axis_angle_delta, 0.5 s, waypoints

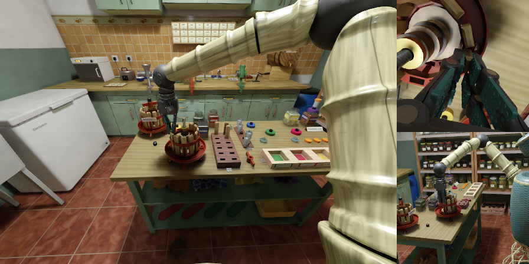R 687 28 160, 1 0 -100, 12 99 0, 9. Base. Head -9 33. Camera 138 -14 488, 83 -13 -54, -16 -99 0

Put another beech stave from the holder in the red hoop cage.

position: 0.0 0.0 0.0; rotation: 0.27 0.96 0.02 0.1; gripper: 2.4
base: 0.0 0.0 0.0
